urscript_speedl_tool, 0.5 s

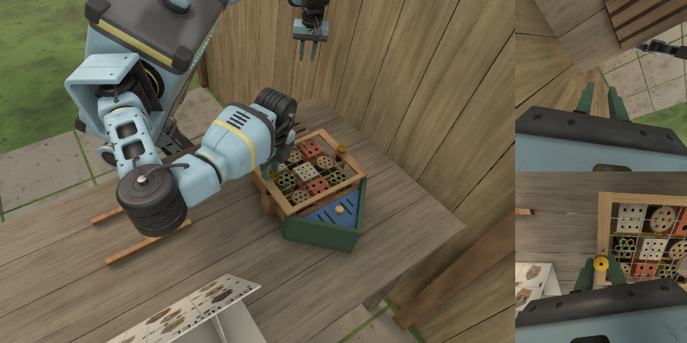R 49 668 545, 0 100 0, 69 0 72, 25. L 187 650 1049, 1 100 0, -99 1 14, 26. Base. Camera 1651, 2 77 63, 100 -2 0

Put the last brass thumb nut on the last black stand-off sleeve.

speedl(in_tool([0.000, 0.005, 0.024, 0.00, 0.00, 0.00]), a=5) # right
rq_move(214) # right
speedl(in_tool([0.000, 0.000, 0.000, 0.00, 0.00, 0.00]), a=5) # left
rq_move(194) # left
set_base([0.000, 0.000, 0.000])
